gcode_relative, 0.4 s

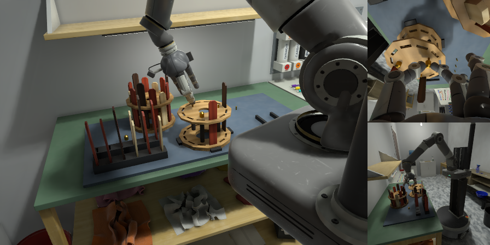R 608 -67 164, -18 -31 -93, 86 -51 0, 11, tips 0 -20 176, 30 97 175, 0 15 178, -30 97 175. Base. Camera -137 426 521, 76 -46 -46, -55 -84 -6

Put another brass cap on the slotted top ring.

G91 G1 X0.9 Y-2.0 Z-6.2 A0.0 B0.0 C0.0 S0.0
